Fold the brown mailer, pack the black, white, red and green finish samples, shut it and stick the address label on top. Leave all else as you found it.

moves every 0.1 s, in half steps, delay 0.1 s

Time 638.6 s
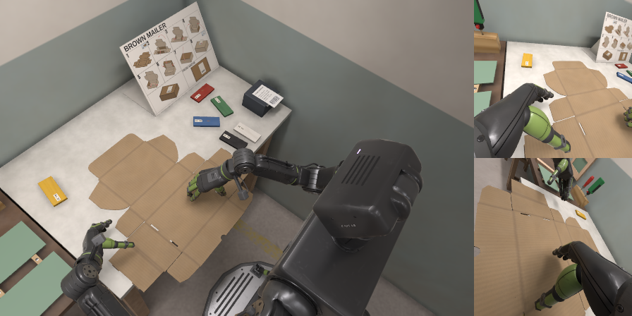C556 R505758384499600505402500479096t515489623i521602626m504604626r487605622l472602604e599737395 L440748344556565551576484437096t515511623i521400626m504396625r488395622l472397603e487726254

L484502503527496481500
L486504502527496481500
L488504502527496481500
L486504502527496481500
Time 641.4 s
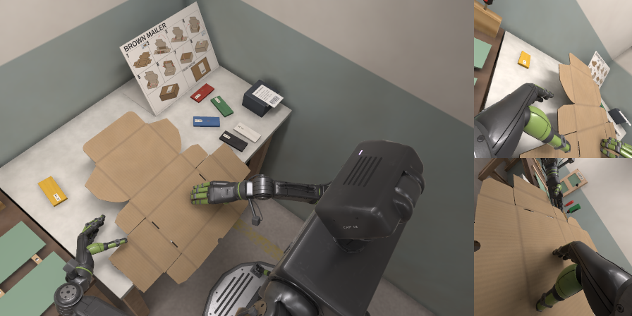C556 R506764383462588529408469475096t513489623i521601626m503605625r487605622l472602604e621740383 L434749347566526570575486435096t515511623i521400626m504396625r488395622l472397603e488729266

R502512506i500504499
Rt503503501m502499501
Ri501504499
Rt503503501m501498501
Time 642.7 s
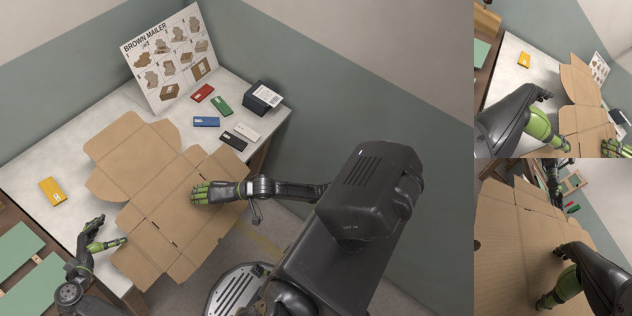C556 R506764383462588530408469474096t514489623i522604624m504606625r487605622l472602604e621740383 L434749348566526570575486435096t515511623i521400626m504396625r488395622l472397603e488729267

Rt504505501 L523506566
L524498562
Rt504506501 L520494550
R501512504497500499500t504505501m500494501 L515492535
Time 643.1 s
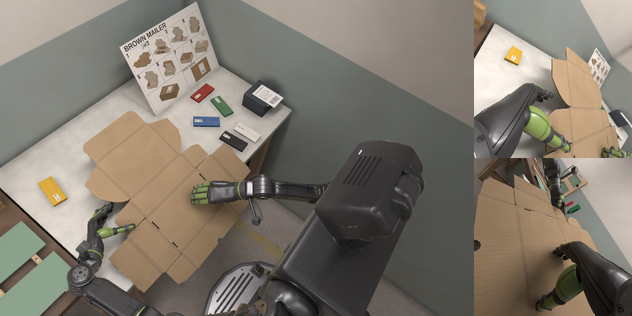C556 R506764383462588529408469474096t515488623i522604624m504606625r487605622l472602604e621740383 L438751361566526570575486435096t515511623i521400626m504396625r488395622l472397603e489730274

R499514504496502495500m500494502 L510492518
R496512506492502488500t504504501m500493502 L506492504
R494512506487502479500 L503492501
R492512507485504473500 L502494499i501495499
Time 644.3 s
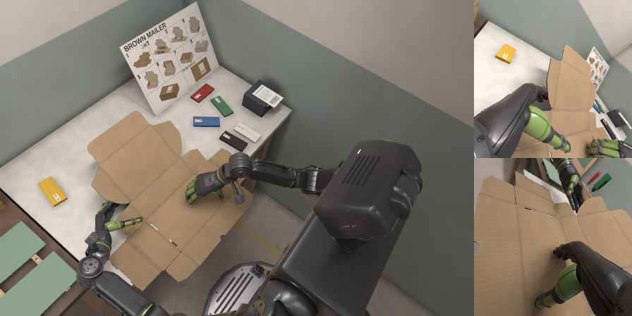C556 R504763384502600508403504477096t517491624i521604624m505602625r487605622l472602604e597738393 L443748364566527570575486435096t515511623i520393623m504396625r488395622l472397603e492732273

R502516518504466492500m500499502 L532468483495512510500i503505502e498498467
R501516516504466494500m500500502 L532472483495512510500
R499516517505466496500m500502502 L532478483495514512500i503507502
R500518515506466498500m500504501 L532480483495518512500i502507502
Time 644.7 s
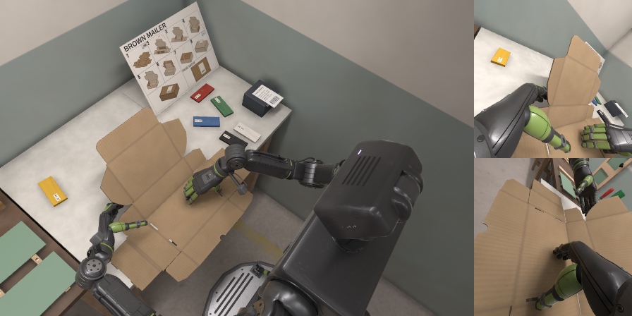C556 R502763387500600510411504454096t515489624i521604624m504599626r487605622l472602604e595734400 L449742360569534564571488431096t515511623i521392623m504396625r488395622l472397603e493732266

R500518515509470503500m500506501 L531484484494522513500i502507502
R502520512511472509500m499507501 L527488481494526513500i502506502
R499520511512472511500m499508500 L527492481494528514500i501506502
R499518509516474512500m498509500 L527494481492528515500
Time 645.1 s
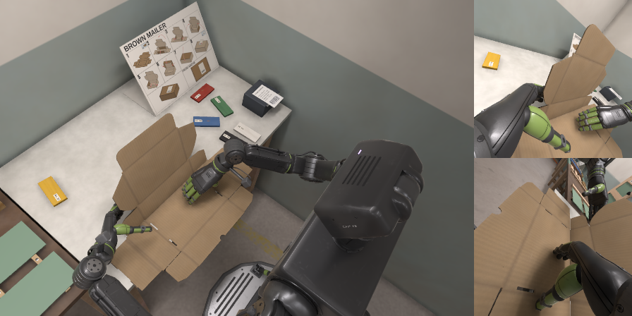C556 R501763390491599513422501437096t515489624i521604624m505599626r487605622l472602604e596732404 L454739356572542555564491423096t515511623i522395624m504396625r488395622l472397603e490730262

R499514504521478512500m499509500 L526496481493528517500i500506502
R501512502523484512500m499508500 L521498481493530517500i500507502
R503512501523488514500m500499500 L518498484493530517500
R504512499523492514500i501497501m501496499 L515500487493530517500i500506501
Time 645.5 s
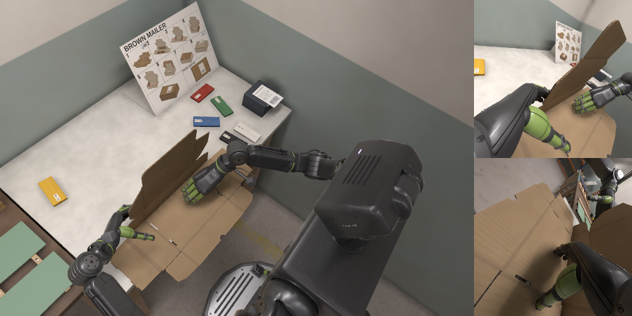C556 R500764391473594522436500424096t515489624i520606624m503609626r487605622l472602604e599731405 L459738350576555535546494411096t515511623i522399626m504396625r488395622l472397603e487727261

R504510499523494514500 L513502489493530519500
R506510498521498512500i502496502 L513502489493530519500i499503501
R506512498521502512500i502495502 L513504489495530518500i499503501
R506512498521502514500i503495501 L514506491496528520500
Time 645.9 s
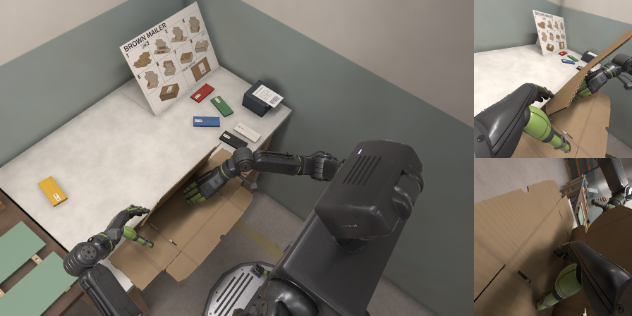C556 R499764391460586532439501421096t515490624i519607624m504605625r487605622l472602604e605732404 L462739347573567516526495403096t515511623i522403626m504396625r488395622l472397603e482723262

R508512498521502512500i503494501 L515506493496528520500i500502500
R506512500520504510500i504494502e520516471 L513506494496528520500
R506512500517504507500i504490503 L511508494497528522500i500499500
R504512501512502505500i504487504 L509506495499522517500i500501500
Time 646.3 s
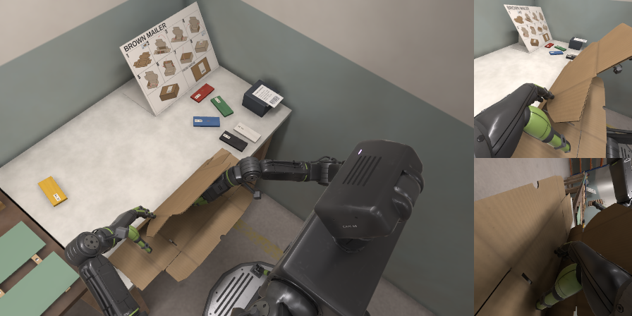C556 R500763390450576542438503422096t515490624i519606623m504605625r487605622l472602604e611734400 L464741344563578499505494400096t515511624i521404627m504396625r488395622l472397603e479721264

R503512503508502499500 Li500499500
R504512507504502492500i505487503 L501498502499496496500
R503512510498500488500i505486503 L494492506500482485500
R501510510495500483500 L490490507502472479500i500499499
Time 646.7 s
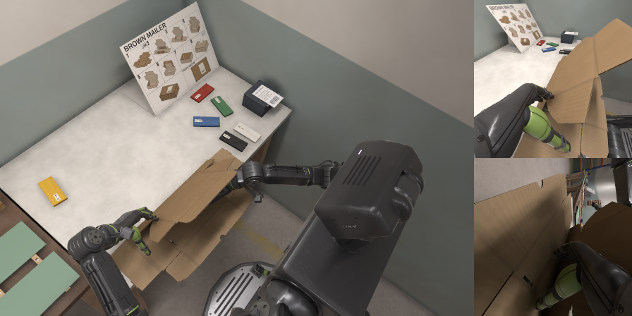C556 R500763390448573545437503422096t515490624i519604624m504605625r487605622l472602604e612735398 L465742343558582494498494400096t515511624i521403627m504396625r488395622l472397603e479720265

R502510512491500478500i506485504 L490492509503470476500i500499499
R502512512488500475500 L490492509503470478500i500499499
R502512512488500475500i506486503 L490492509504468480500
R503514510486500475500 L491494511504468480500i500502501
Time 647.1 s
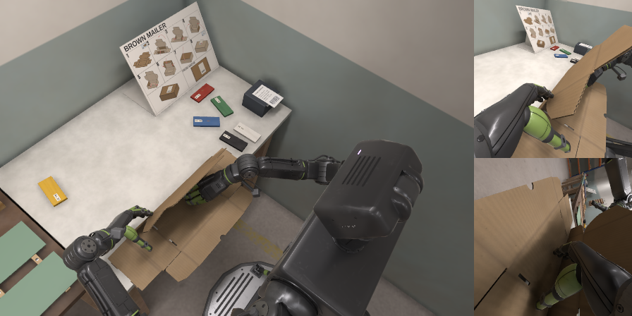C556 R499763390455582536439501421096t515490624i520603625m504605625r487605622l472602604e607733402 L462740346570570509519495402096t515511623i521401626m504396625r488395622l472397603e481722263

R505514509485504473500 L491496511506470479500i500503501
R506514506485508473500 L489498512508470481500i500505501
R508514506485510473500 L488498514508468481500
R510516505483510472500 L485500519507468481500i500504501
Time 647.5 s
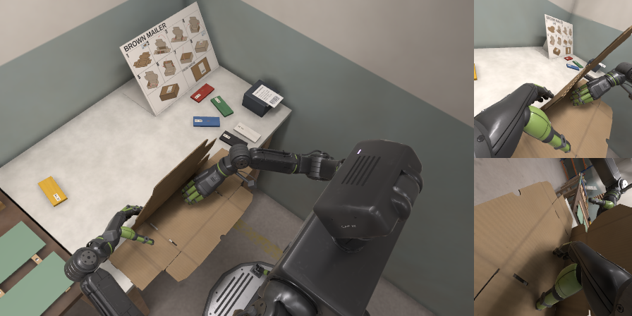C556 R498764391469592524437499423096t515490624i521603625m504605625r487605622l472602604e601731405 L460739349576558530540494409096t515511623i521403626m504396625r488395622l472397603e485726261

R508516506483506472500 L480502523507468481500i500503501
R508516506483502474500 L475506527508468481500i500503501
R508516506484500478500 L473512527508470481500
R508516504488498481500i502487503 L467524534510470480500i500501500
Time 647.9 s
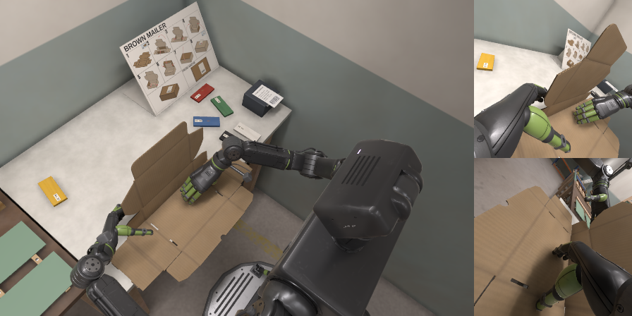C556 R499764391484598510433497426096t514489623i523602625m504605625r487605622l472602604e594730406 L455739355574544551560491421095t515511623i521406627m504396625r488395622l472397603e490730262

R508516504493498483500 L451542539510472480500i500497499
R508516504496498489500i501489502 L457540535507480483500i500491498
R509516503t503502501i500490502 L478518517504490492500i500490498
Ri500490502
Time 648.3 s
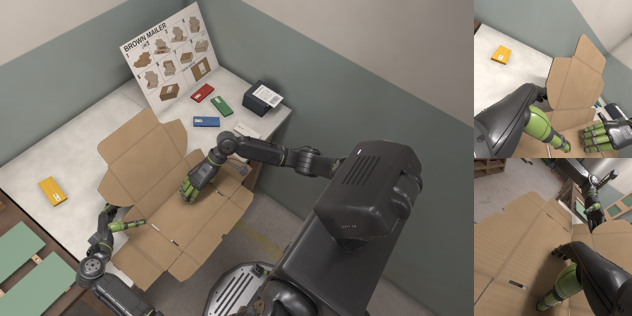C556 R499764391493600502433496426096t514488623i524600626m504605625r487605622l472602604e590729407 L445746363568529567573486433096t515511624i521403626m504396625r488395622l472397603e492732270

Rm500500501
Ri499490502
Rt503503501i499490502m500499501
R509516503501500496500i498491502
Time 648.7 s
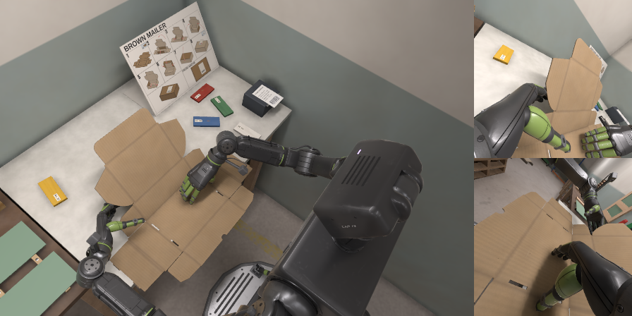C556 R499764391493600502433496426096t514489623i524599626m504605625r487605622l472602604e590729407 L445746363567528569574486434096t515511623i521396625m504396625r488395622l472397603e492732270

Rt504503501 L503496501
Ri498491501
R509518501i498492501
Rt505503501i498493501
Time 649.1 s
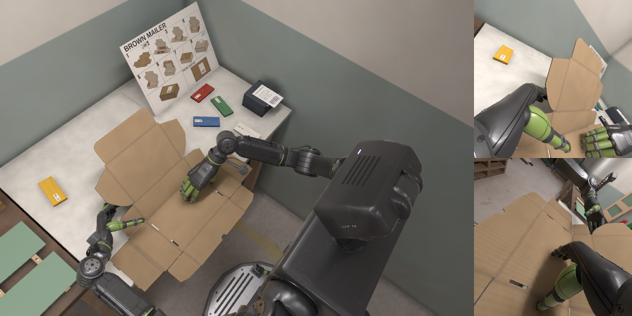C556 R499764391493600501433496426096t514489623i523598627m504605625r487605622l472602604e590728407 L445746363567528569574486434096t515511623i521396625m504396625r488395622l472397603e492732270

Ri497493501
L502498499498500501500t500492501m500506500r500506500l500504502
Rm501498500 L499500490487502506500t500486501m500512500r500512500l500509505
Rt506504501i498492501 L493504479475504512500t500487500m500512500r500512500
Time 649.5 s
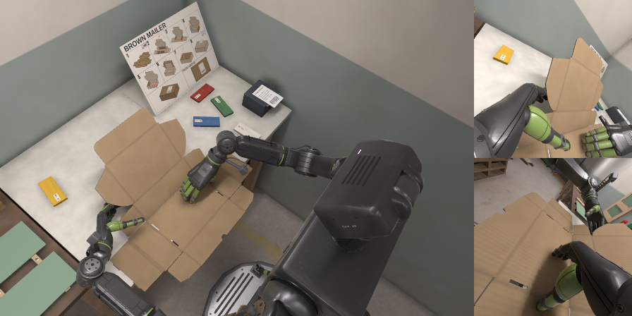C556 R499764391493600501433496426096t514489623i521598626m503605625r487605622l472602604e590728407 L445746363567530568574485434093t515506624i521396625m504399625r488399622l472399604e492732270

L490502474469506516500t500493500m500506500r500504500l500503502
Ri498491502m501498501 L492504475469506516500t500493501i500509502r500502500l500503501
Rt506505502i498490502 L493504477469504514500t500497500i500504501m500504500r500505500l500502501
Rt507505502i498491502 L495502477469506514500i500511500r500505500l500504501
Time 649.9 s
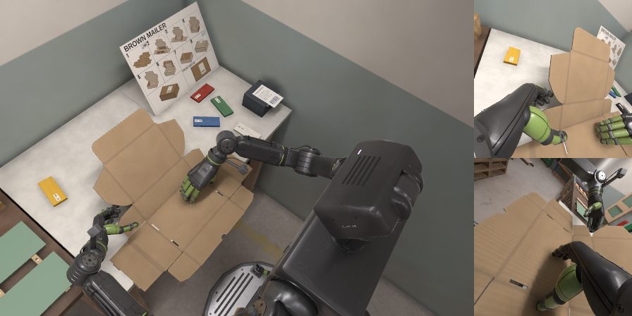C556 R499764391493600501434496425096t514488623i521598626m504604625r487605622l472602604e590728407 L443749357565551556573479435074t515494625i521401626m504408625r488408622l473408608e487728265

Ri498492501 L493504477469506514500i500509499
Rt507505501i498493501 L493504477469504516500i500508499
Ri498494501 L495504477471506515500t500490500i500499501m500504500
L493504477471506514500t501480498i500504501m500506499
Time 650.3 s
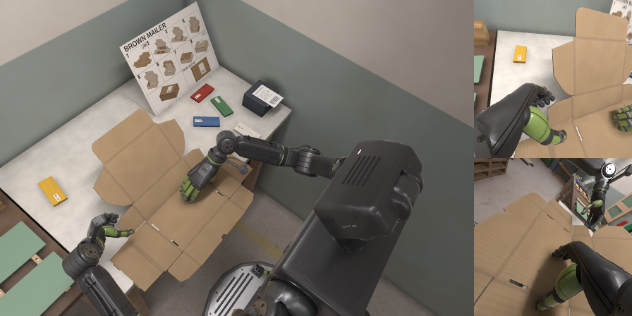C556 R499764391493600501434496425096t515489623i520597627m504604625r487605622l472602604e590728407 L441751351559570540574473438066t515493624i521411626m504412625r488412622l472410609e482724262

Ri499495501m501498500 L493506477469504514500t500503500i500502500m500499500l500501501
L493504477469504516500m500497500
L495506478469506514500l501500500
Ri499496501 L496506482470506512500i500500499
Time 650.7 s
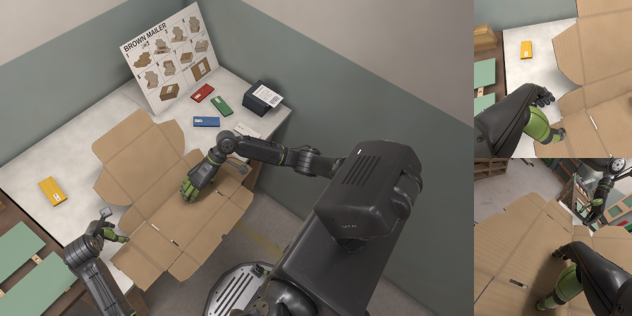C556 R499764391493600502434496425096t515489623i520597627m504604625r487605622l472602604e590728407 L438753345552583520575467442064t515491625i521413626m504413625r488412622l472411609e478719262

Rt506504501 L505508509478504503500l500499500
Ri500497500 L513510536485502492500
Ri500498500 L520510548489500487500
Ri500499500 L520508544491500486500
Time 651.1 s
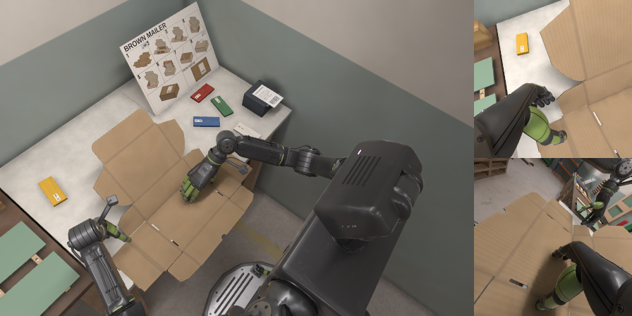C556 R499764391493600502434497425096t515489623i520598626m505605625r487605622l472602604e590728407 L440755348553585506573458446066t515494625i521413625m504412625r488412622l473410609e475716268

L527492512499498492500
L533474479506496500500
Rm499497501 L542468468508492506500
L553470477507488510500
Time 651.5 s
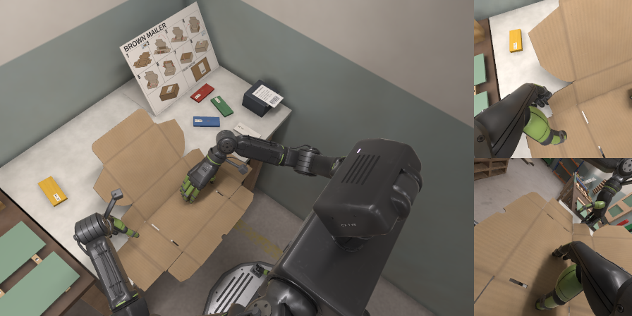C556 R499764391493600502433497425096t516490623i521598626m505605625r487605622l472602604e590728407 L446753349556582507573455448067t515494625i521412625m504412625r488412622l472410609e476717270

L560474491506486513500
Rm499497501 L562480503505486515500
L562486516504486518500i501502501
L560492525502486518500
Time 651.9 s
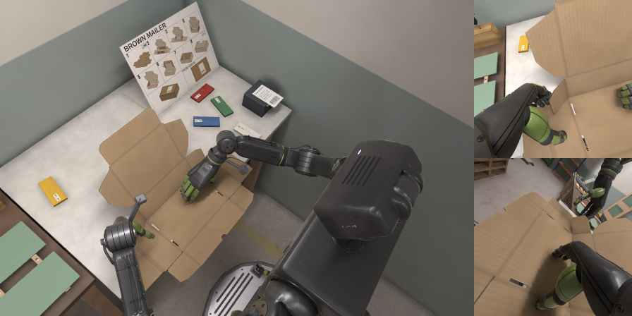C556 R499764391493600502434497425096t515490623i520598626m505605625r487605622l472602604e590728407 L456748347547587516581465453067t515494625i520411625m504412625r488412622l472410609e481722260

Rt505504500 L559500534500486521500i501503501
Rm499497501 L553506540498486521500
L544510547498486520500
Rt506503501i501498500 L537516549498486520500i500501500
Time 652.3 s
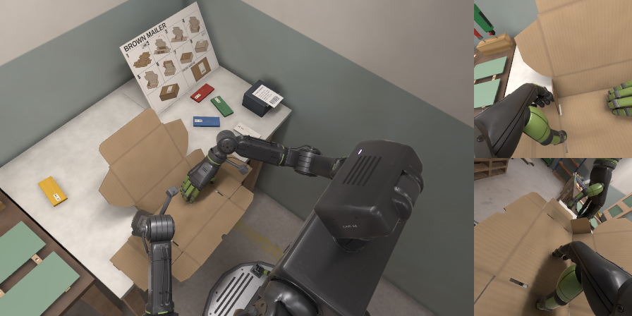C556 R499764391493600502434497425096t516490623i520598626m505605625r487605622l472602604e590728407 L469748355528593521591480465066t515494625i521413626m504412625r488412622l472410609e486727263

Rt505504501m498496501 L527524550497486518500
Rt504504501 L518530551497488518500i500501499
Rt503505501i501496501m498496501 L508534550495488518500e514506550
Ri501495501 L499534544495490516500i501500499
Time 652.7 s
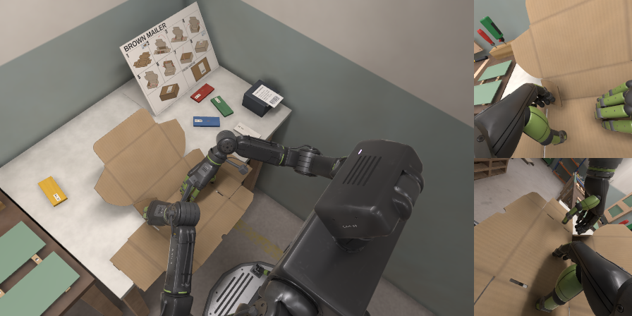C556 R499764391493600502433497425096t516490622i520598626m504605625r487605622l472602604e590728407 L474754366513597521596493475066t515494625i521414625m504412625r488412622l472410609e491731275

R506518500i501494502 L496522527497494509500i501499500
L499504504i501498500
Ri500495501 L505484477504506492500i500498500
Rm499496501 L508474453505510484500
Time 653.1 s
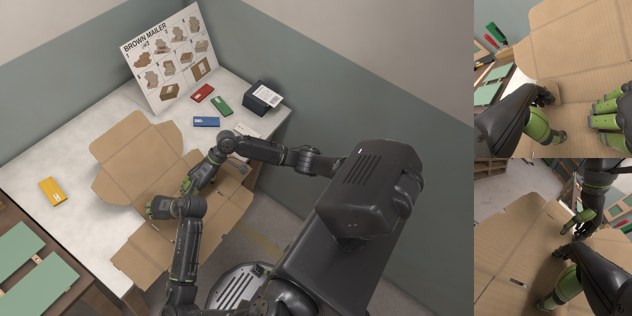C556 R499764391493600502433497426096t516490623i521598627m503604625r487605622l472602604e590728407 L473758370507598520598497478066t515494625i522414625m504412625r488412622l472410609e493732281

Ri500497500 L502472441505514482500
L493476437504516480500
Ri500495501m500497501 L482484438503516478500
Ri500494502 L473492441502516479500
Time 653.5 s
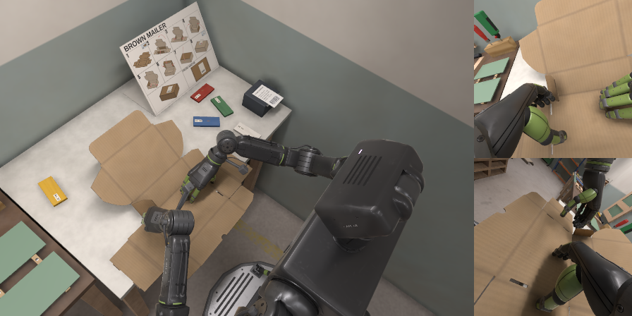C556 R499764391493600502433497426096t516490622i521598626m503604625r487605622l472602604e590728407 L473752357523595522593485468067t515494625i521413625m504412625r488412622l472410609e490730268

Ri500493502m501497501 L461500445499516477500
Ri500495501 L460506454499516477500
Ri500496500 L473504473500510485500
Ri499497500m501498501
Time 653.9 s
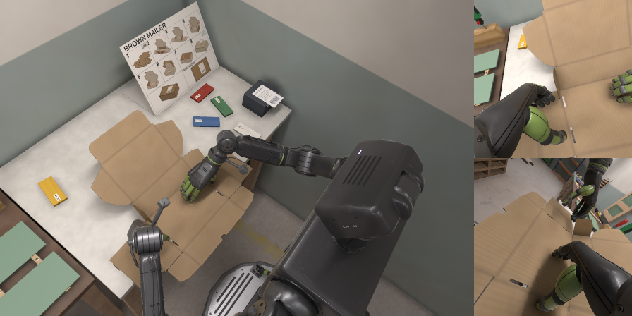C556 R499764391493600502433497426095t516490623i521597627m503604625r487605622l472602604e590728407 L467753347539590518586471458067t515494625i521413625m504412625r488412622l472410609e486725256

Ri499498500
Ri499495501 L503498501
hold
Rm501498501
hold
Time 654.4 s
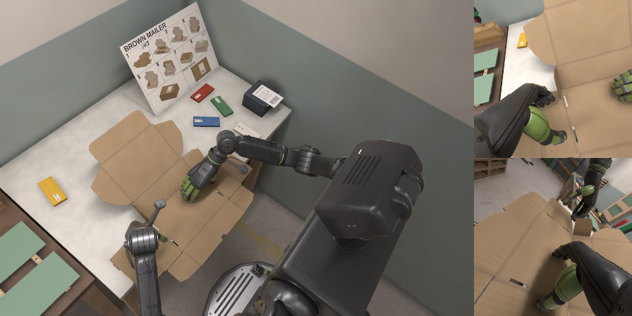C556 R499764392493600502433497426095t516490623i521597626m504604626r487605622l472602604e590728407 L466753346541589518585469457067t515494625i521413625m504412625r488412622l472410609e485725255

Ri499495501m501499501
hold
Ri499494501
Ri499495501
hold
hold
Rm502500500
Ri500496501
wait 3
Ri500497500
hold
Ri500498500
Ri499495501m500499500
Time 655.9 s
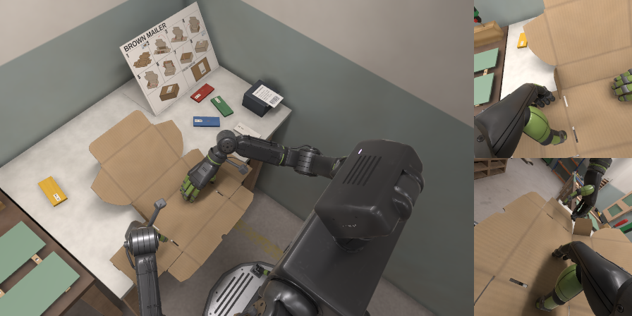C556 R499764392493600502433497426095t516491623i521597626m505604625r487605622l472602604e590728407 L466753346541589518585469457067t515494625i521413625m504412625r488412622l472410609e485725255

Ri499494502
hold
Ri500496500
Ri500498500
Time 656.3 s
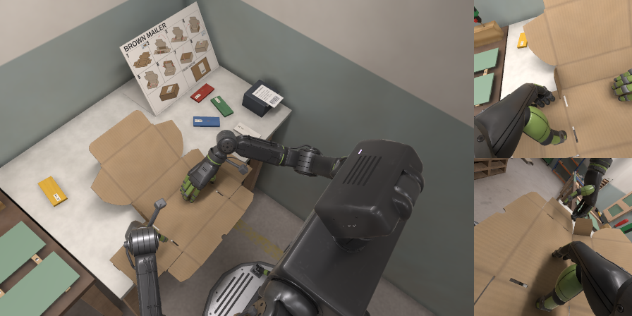C556 R499764392494600502433497426094t516491623i520596627m504604625r487605622l472602604e590728407 L466753346541589518585469457067t515494625i521413625m504412625r488412622l472410609e485725255

Ri500500499
Ri501503499m500500501
Ri501504499
Ri501506498
Ri501507498
Ri501508498
Ri501509497
Ri501508497m499499500
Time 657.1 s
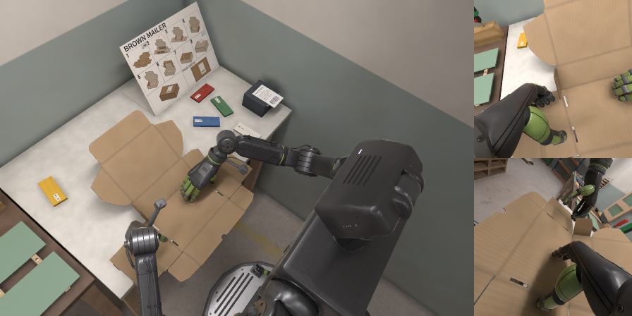C556 R499764392494600502433497426095t516491623i521599626m505605625r487605622l472602604e590728407 L466753346541589518585469457067t515494625i521413625m504412625r488412622l472410609e485725255

Ri500506498
Ri500503499
hold
Ri500499500m499499501
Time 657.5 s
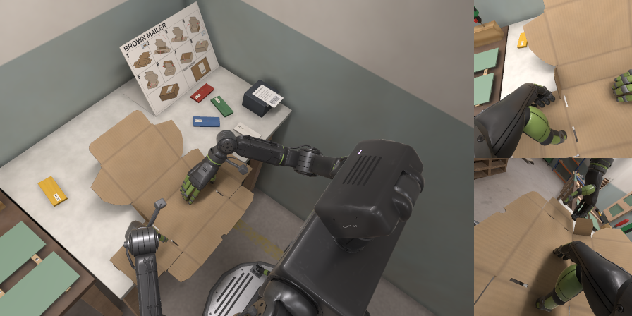C556 R499764392494600503433498426096t516491623i521606624m504605625r487605622l472602604e590728407 L466753346541589518585469457067t515494625i521413625m504412625r488412622l472410609e485725255

Le486484490
Ri500499500 Le469466481
Le462456479
Rm500499502 Le464454480
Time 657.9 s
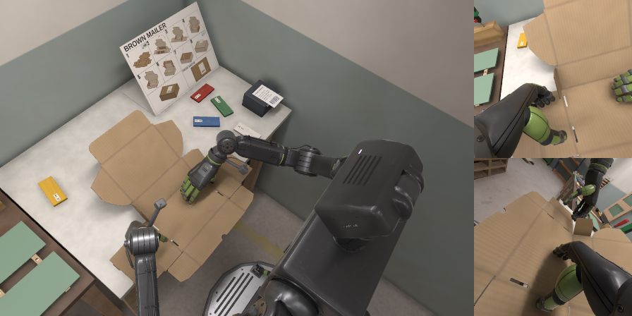C556 R499764392494600502433498426096t516491622i521604624m504604625r487605622l472602604e590728407 L466753346541589518585470457067t515494625i521413625m504412625r488412622l472410609e482721253

Le465452484
L500498500e468452485
Le472456490
hold
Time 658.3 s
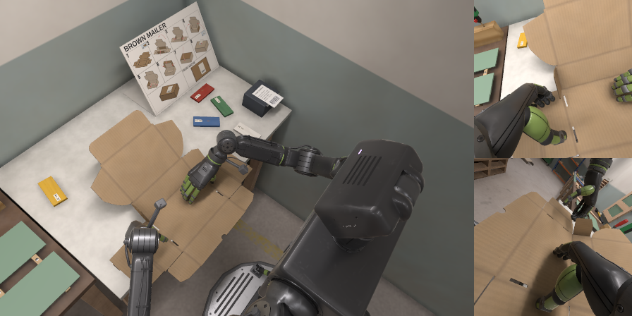C556 R499764392493600502433497426096t516491622i521604624m504604625r487605622l472602604e590728407 L466753346541589518585469457067t515494625i521413625m504412625r488412622l472410609e474711250

hold
hold
Rm499500501
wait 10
Rm499501500
hold
hold
hold
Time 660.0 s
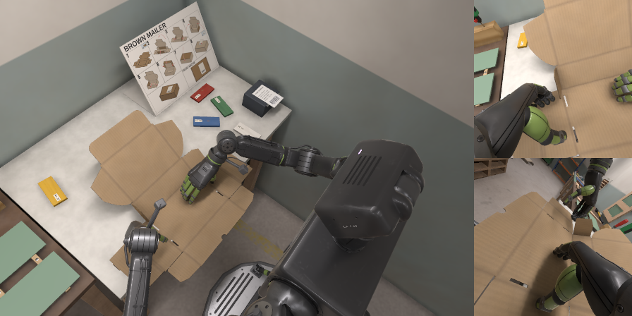C556 R499764392493600502433497426096t516491622i521604624m504604625r487605622l472602604e590728407 L466753346541589518585469457067t515494625i521413625m504412625r488412622l472410609e473708250

hold
hold
hold
hold
hold
hold
Rm500500501
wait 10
Rm499501501
hold
Rm499501502
hold
hold
hold
hold
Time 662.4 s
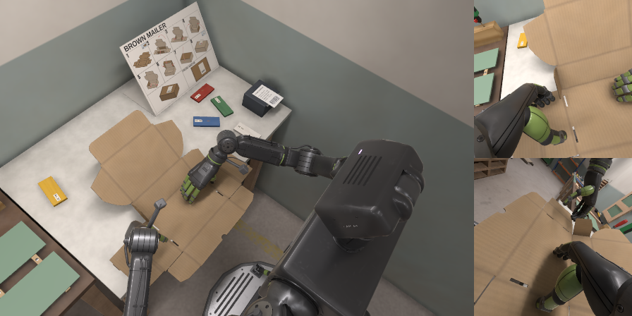C556 R499764392493600502433497426096t516491622i521604624m504604626r487605622l472602604e590728407 L466753346541589518585469457067t515494625i521413625m504412625r488412622l472410609e473708250

Rm499501500
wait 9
Rm500501500
hold
hold
hold
hold
hold
hold
Rm499501501
hold
hold
hold
hold
hold
hold
hold
L503492470504500505500t500497500i500505500m500504500r500503500l500503500
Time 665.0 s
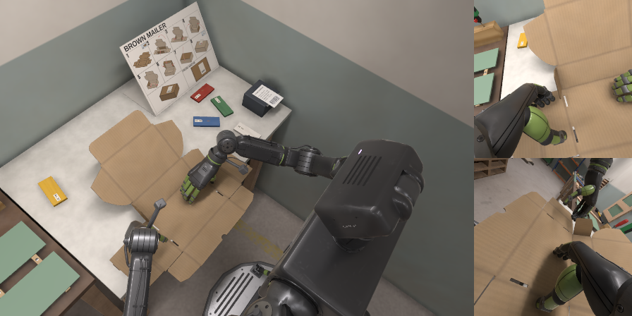C556 R499764392493600502433497426096t516491622i521604624m504604625r487605622l472602604e590728407 L466753346541589518585469457067t515494625i521413625m504412625r488412622l472410609e473708250

R506520498 L505488444507502515500t500496500i500506501m500505500r500505500l500505500
R506522498 L515492447510502524500t500496500i500506500m500505500l500505500
L523498467512502530500t500496500i500504500m500505500r500505500l500504500
Rm499501501 L529500478511504534500t500496500r500504500l500503500
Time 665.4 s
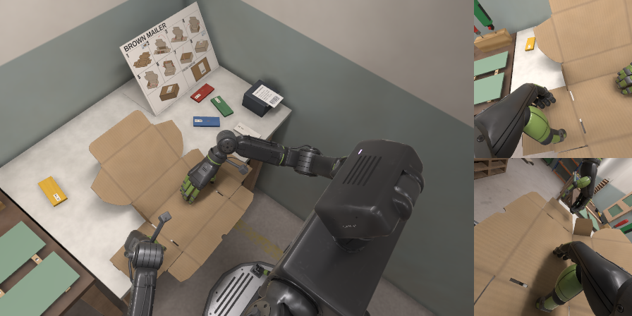C556 R499764392493600502433497426096t516491622i521604624m504604625r487605622l472602604e590728407 L467751338532592522587480455058t515491625i521418625m504417625r488416622l473415609e475705239

R506524500 L529502480511504534500t500496500
L529504478513504534500t500495500i500504500
L529502478513506534500t499499500i499500500
L527502479513504536500
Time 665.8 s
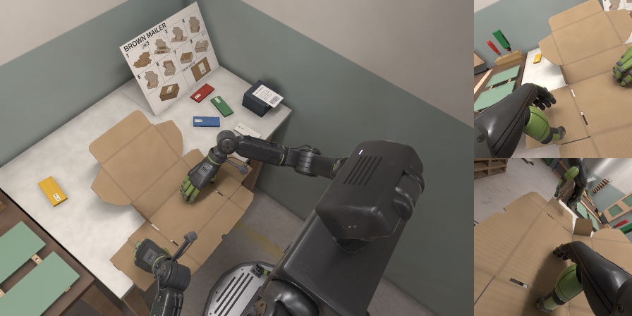C556 R499764392493600502433497426096t516491622i521604624m504604625r487605622l472602604e590728407 L472752333508595530587508452050t516486625i521421625m504420625r488420622l473418609e482705229

L525504479513504536500e532506469
L527504481513504534500e533506471
L528504483513504534500e536510474
L529504485513504536500
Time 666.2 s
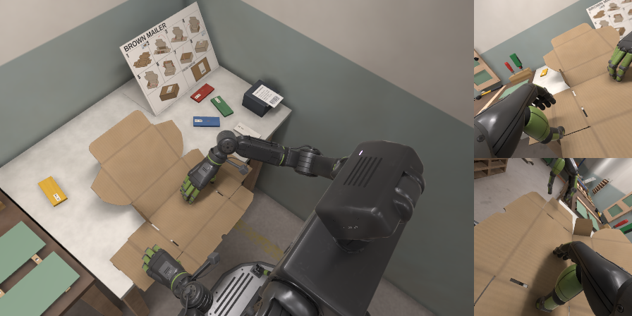C556 R499764392493600502433497426096t516491622i521604624m504604625r487605622l472602604e590728407 L477752328485590540580535452051t515486625i520421625m504420625r488420622l473418609e489707222

L534506489513506536500
L559510494510516530500
L580512500505524528500
L590514505504526526500i501500500
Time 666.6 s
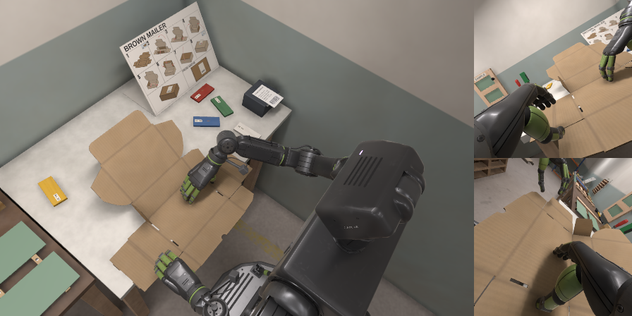C556 R499764392493600502433497426096t516491622i521604624m504604625r487605622l472602604e590728407 L486754325466580550566558452051t515486625i520421625m504420625r488420622l473418609e498710217

L591514509503528524500
L584520513505528523500e521522506
L574530514509528522500
L557540520516528518500
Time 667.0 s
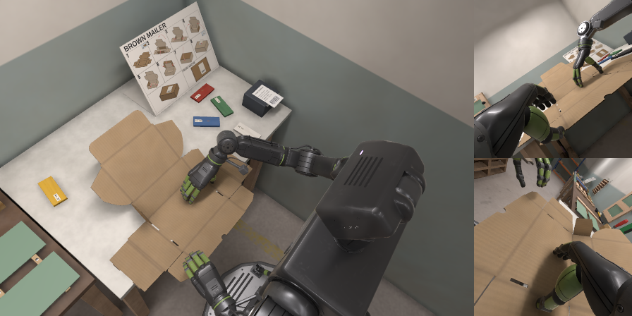C556 R499764391493600502433497426096t515491622i521604624m504604625r487605622l472602604e590728407 L505757326463571559543570443051t515486625i521421625m504420625r488420622l473418609e505715217

L540546525519526513500
L516540543518522509500
L497530564517518507500
L477512581512514505500
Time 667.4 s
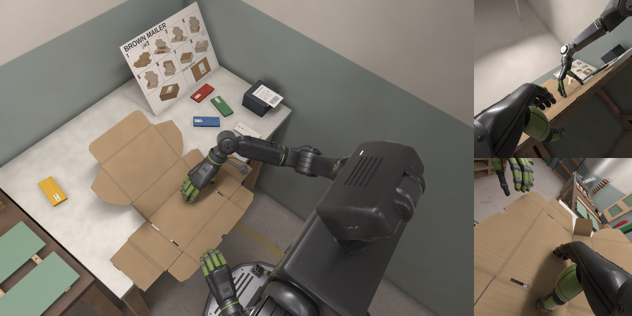C556 R499764391493600502433497426096t515491622i521604624m504604625r487605622l472602604e590728407 L515765333468558574523581447051t515486625i521421625m504420625r488420622l473418609e506722223

L467494586
Rm500501500 L475468558495498497500
L490446522486492494500
L492440509481488492500
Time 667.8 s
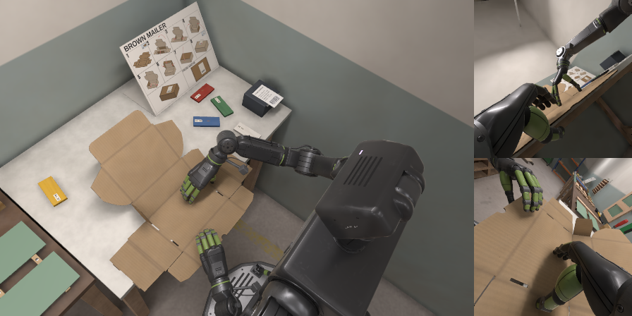C556 R499764392493600502433497426096t516491622i521604624m504604625r487605622l472602604e590728407 L510764349471555579519584449051t515486625i521421625m504420625r488420622l473418609e504728233

Rm500501501 L482438516481486492500t500498500e508502498
L472444526475486489500t500496500e493508519
L465454530472486486500t500494500e480512536
L460466534472486486500e469514554
